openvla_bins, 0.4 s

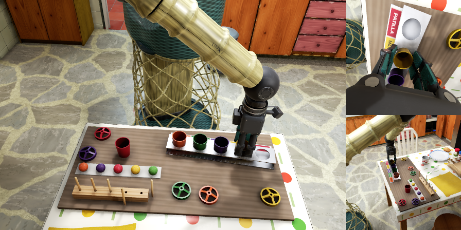R 215 91 836, -1 73 68, -16 67 -72, 42. Camera 1401, 2 -73 -68

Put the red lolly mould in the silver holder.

128 128 128 128 128 128 123
